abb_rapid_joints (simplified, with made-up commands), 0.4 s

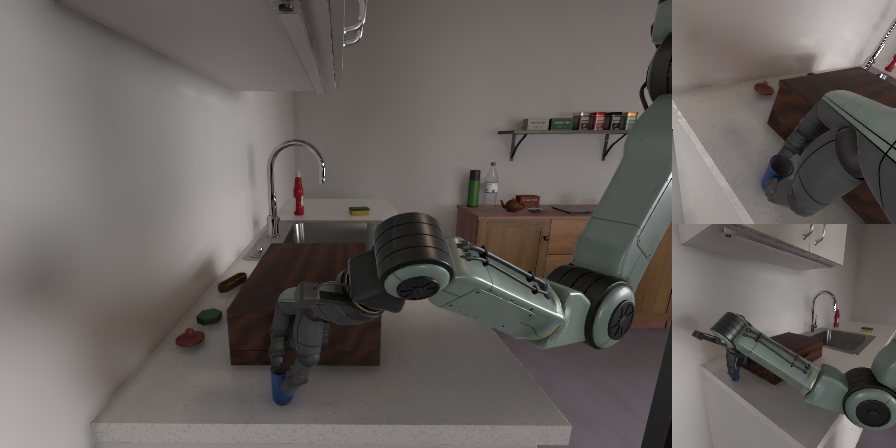R joints -27 28 90 -43 -94 79, 712 164 45, 32 5 -95, 50 -86 12, 12, tips 20 34 148, 21 77 150, 8 54 76, -14 51 67. Torso joints 656. Base. Camera 628 582 354, 3 -97 -23, -100 -3 0
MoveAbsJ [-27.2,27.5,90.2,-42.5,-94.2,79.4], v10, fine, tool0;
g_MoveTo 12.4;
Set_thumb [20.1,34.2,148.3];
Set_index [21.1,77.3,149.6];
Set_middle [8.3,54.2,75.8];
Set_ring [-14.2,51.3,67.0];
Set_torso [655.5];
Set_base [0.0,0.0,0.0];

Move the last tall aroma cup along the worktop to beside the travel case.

MoveAbsJ [-27.2,27.6,89.8,-42.4,-94.1,79.5], v10, fine, tool0;
g_MoveTo 11.2;
Set_thumb [19.6,33.6,148.3];
Set_middle [8.3,53.5,76.5];
Set_ring [-14.2,51.4,66.9];
